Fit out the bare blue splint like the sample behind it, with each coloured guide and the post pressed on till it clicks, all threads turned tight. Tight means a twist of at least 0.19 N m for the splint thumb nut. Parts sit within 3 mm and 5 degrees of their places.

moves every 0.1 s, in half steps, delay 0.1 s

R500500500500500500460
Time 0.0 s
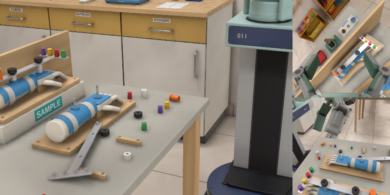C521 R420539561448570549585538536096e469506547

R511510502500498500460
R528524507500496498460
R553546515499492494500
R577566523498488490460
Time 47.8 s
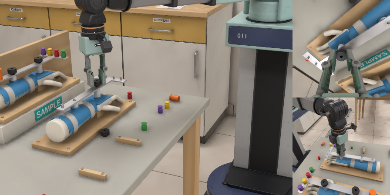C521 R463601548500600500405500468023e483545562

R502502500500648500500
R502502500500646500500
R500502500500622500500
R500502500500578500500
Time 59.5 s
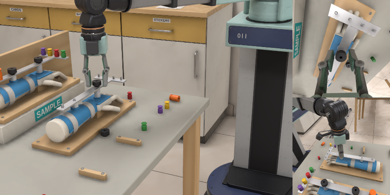C521 R463602548500600500598500519034e483546562

R500500500498354500500
R500500500498354500500
R500500500500354500500
R500500500500354500500
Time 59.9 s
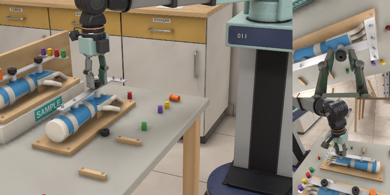C521 R463602548500600500553500585034e483546562

R500500500500354500500
R500500500500378500500
R500500500500422500500
hold
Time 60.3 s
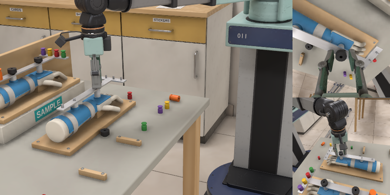C521 R463602548500600500480500598034e483546562

hold
R500500500500496500466
hold
hold
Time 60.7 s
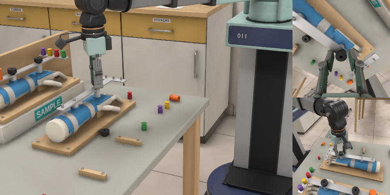C521 R463602548500600500470500595034e483546562

hold
hold
hold
R500500502500526500500
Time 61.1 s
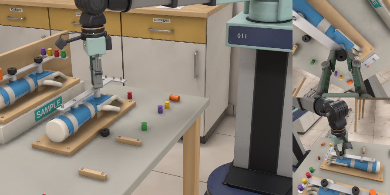C521 R463602548500600500470500595024e483546562

R500500502500570500500
R500500502500610500500
R500500502500634500500
R500500502500642500500
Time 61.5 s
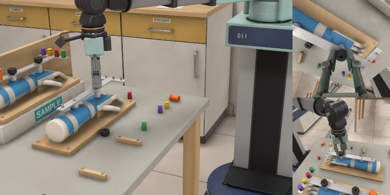C521 R463602547500600500509500600024e483545562

R500500502500646500500
R500500502500646500500
R500500502500646500500
R500500502500646500500
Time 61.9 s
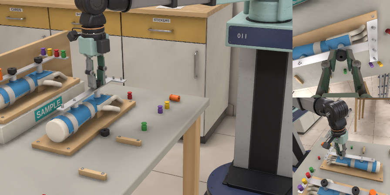C521 R463602547500600500578500562024e483546562

R500500502500646500500
R500500502500648500500
R500502502500648500500
R500502502500648500500
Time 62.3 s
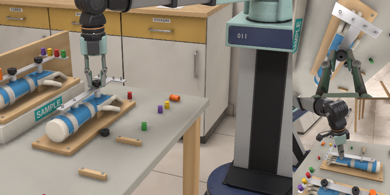C521 R463602547500600499599500485024e483546562

R501502504500646500500
R502502502500646500500
R502502502500646498500
R502502502500646498500
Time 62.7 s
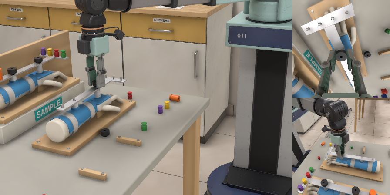C521 R463602547500600500556500417024e484546562

R502502502500646498500
R502502502500648498500
R502502502500648498500
R502502502500648498500
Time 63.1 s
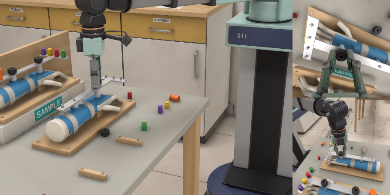C521 R463602548500600500478500403024e483546562

R502502502500646500500
R502502502500646500500
R502502500500646500500
R502502500500646500500
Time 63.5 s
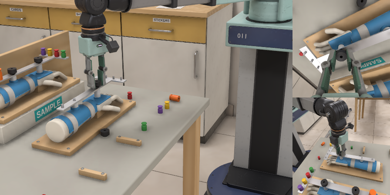C521 R463602548500600500413500450024e483546562

R502502500500646500500
R502502500500646500500
R502502500500646500500
R500502500500622500500
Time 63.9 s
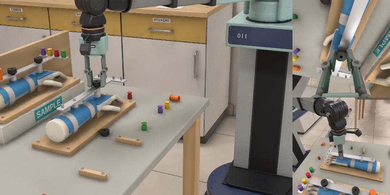C521 R463602548500600500404500529024e483546562

R500502500500578500500
hold
hold
hold
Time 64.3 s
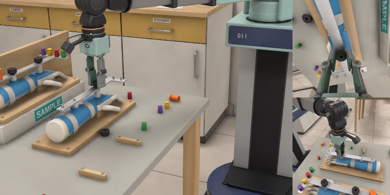C521 R463602548500600500426500567024e483546562

hold
R500502500500500500510
hold
hold
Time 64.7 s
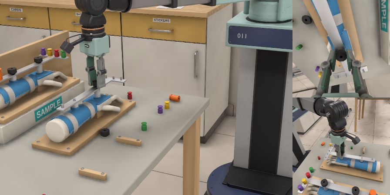C521 R463602548500600500427500568028e483546562

hold
R500498500500492500500
R500498500500454500500
R500500500500410500500
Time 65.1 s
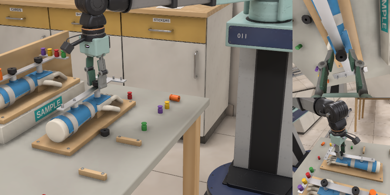C521 R463602548500600500423500563034e483546562

R500500500500376500500
R500500500500360500500
R500500500500356500500
R500500500500354500500
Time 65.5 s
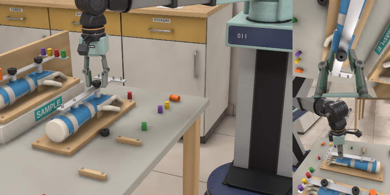C521 R463602548500600500400500496034e484546562

R500500500500354500500
R500500500500354500500
R500500500500354500500
R500500500500354500500
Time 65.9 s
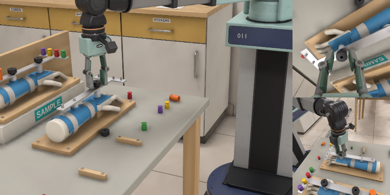C521 R463602548500600500435500424034e484546562

R500500500500354500500
R500500500500354500500
R500500500500354500500
R500500500500354500500
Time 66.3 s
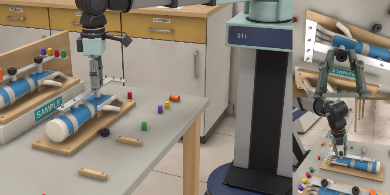C521 R463602548500600500512500401034e484546562

R500500500500354500500
R500500500500354500500
R500500500500354500500
R500500500500354500500
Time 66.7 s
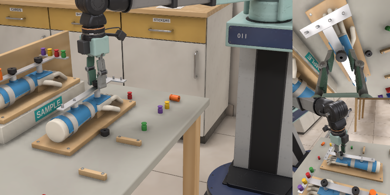C521 R463602548500600500581500441034e484546562

R500500500500354500500
R500500500500354500500
R500500500500354500500
R500500500500354500500
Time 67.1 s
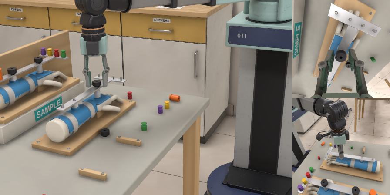C521 R463602548500600500598500519034e483546562

R500500500500354502500
R500500500500354502500
R500500500500354500500
R500500500500354500500
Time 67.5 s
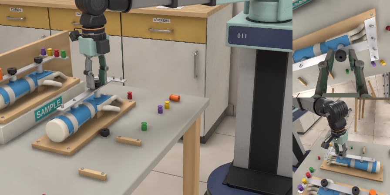C521 R463602548500600500553500585034e484546562

R500500500500354500500
R500500500500362500500
R500500500500400500500
R500500500500444500500
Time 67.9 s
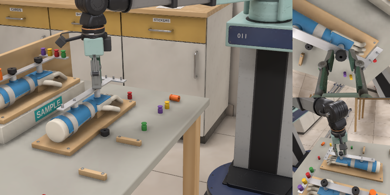C521 R463602548500600500480500598034e483546562

hold
R500500500500494500466
hold
hold
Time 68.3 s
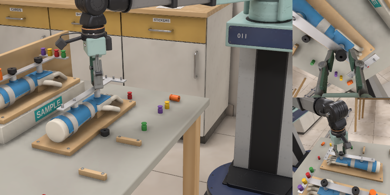C521 R463602548500600500470500595034e483546562

hold
hold
hold
R500500500500508500500
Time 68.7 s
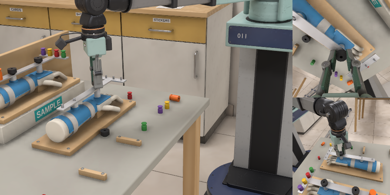C521 R463602548500600500470500596023e483546562

R500500500500546500500
R500500500500590500500
R500500502500624500500
R500500502500638500500
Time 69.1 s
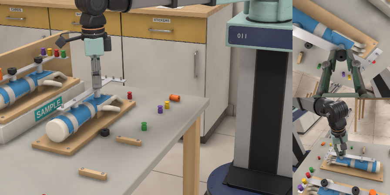C521 R463602547500600500509500600023e483546562

R500500502500644500500
R500500502500646500500
R500500502500646500500
R500500502500646500500
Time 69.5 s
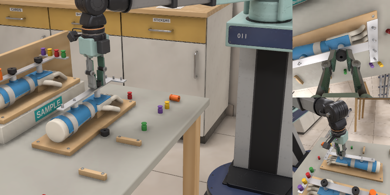C521 R463602547500600500578500562023e484546562

R500500502500646500500
R500500502500646500500
R500502502500646500500
R501502504500646500500
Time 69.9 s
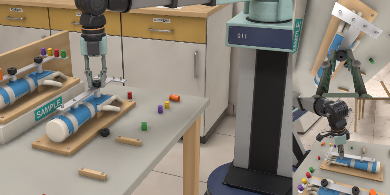C521 R463602547500600500599500485023e483546562

R501502504500646500500
R503502504500646500500
R503502504500646500500
R502502502500646500500
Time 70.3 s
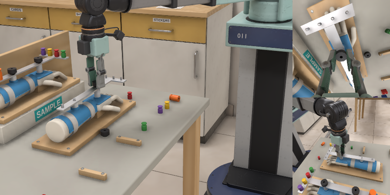C521 R463602547500600500557500417023e483546562

R502502502500648500500
R502502502500648498500
R502502502500646498500
R502502502500646498500
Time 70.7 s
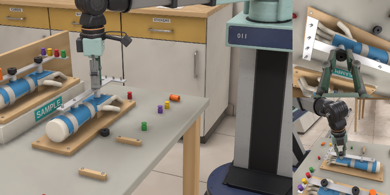C521 R463602548500600500477500403023e483546562

R502502502500646498500
R502502502500646498500
R502502502500646500500
R502502500500646500500
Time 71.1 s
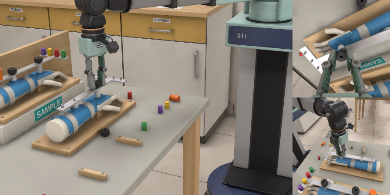C521 R463602548500600500413500450023e483546562

R502502500500646500500
R502502500500646500500
R502502500500646500500
R500502500500640500500
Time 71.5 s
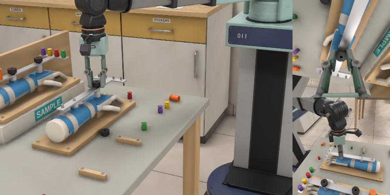C521 R463602548500600500404500529023e483546562

R500502500500600500500
R500502500500556500500
hold
hold
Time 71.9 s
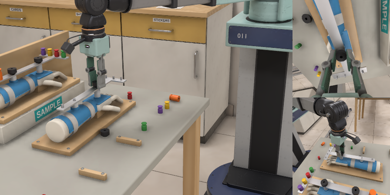C521 R463602548500600500426500567023e483546562

hold
hold
R500502500500500500511
hold
hold
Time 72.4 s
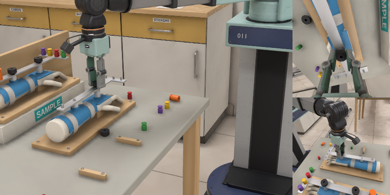C521 R463602548500600500427500568023e483546562

hold
hold
hold
R500500500500474500500
R500500500500432500500
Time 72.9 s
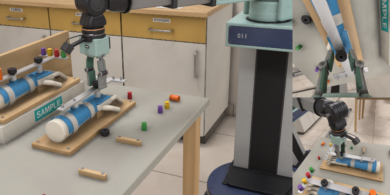C521 R463603548500600500426500568034e483546562

R500500500500390500500
R500500500500368500500
R500500500500358500500
R500500500500356500500
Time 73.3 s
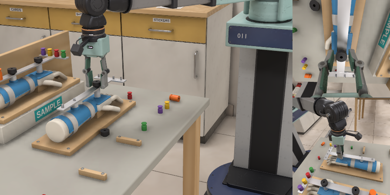C521 R463603548500600500401500516034e484546562

R500500500500354500500
R500500500500354500500
R500500500500354500500
R500500500500354500500
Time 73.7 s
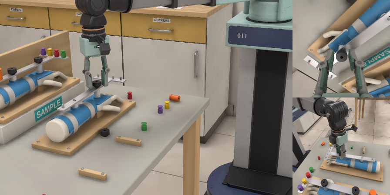C521 R463603548500600500421500439034e484546562

R500500500500354500500
R500500500500354500500
R500500500500354500500
R500500500500354500500
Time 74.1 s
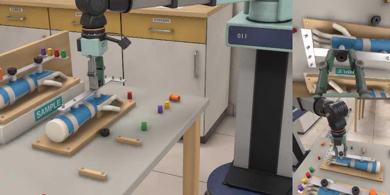C521 R463603548500600500491500400034e484546562

R500500500500354500500
R500500500500354500500
R500500500500354500500
R500500500500354500500
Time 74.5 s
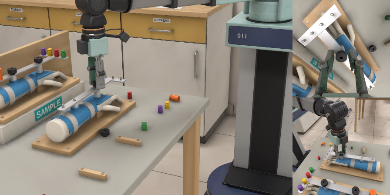C521 R463603548500600500567500426034e484546562

R500500500500354500500
R500500500500354500500
R500500500500354500500
R500500500500354500500
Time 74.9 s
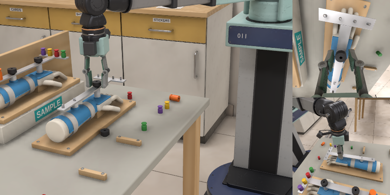C521 R463603548500600500600500498034e483546562

R500500500500354502500
R500500500500354502500
R500500500500354500500
R500500500500354500500
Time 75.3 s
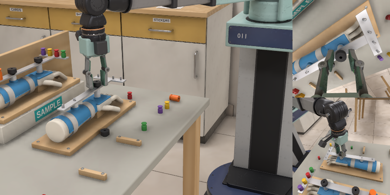C521 R463603548500600500569500572034e484546562

R500500500500354500500
R500500500500354500500
R500500500500378500500
R500500500500422500500
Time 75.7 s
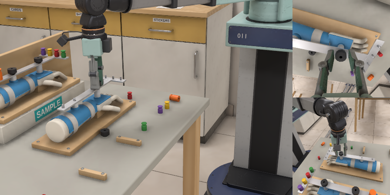C521 R463602548500600500495500600034e483546562

hold
hold
R500500500500496500466
hold
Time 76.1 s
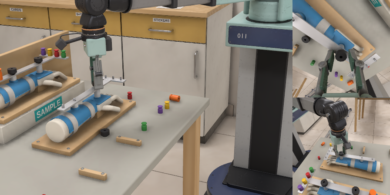C521 R463603548500600500471500596034e484546562

hold
hold
hold
hold
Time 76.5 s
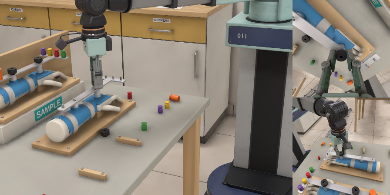C521 R463602548500600500470500595024e484546562

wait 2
R500502500500546500500
R500502500500592500500
R498502500500628500500
R498502502500640500500
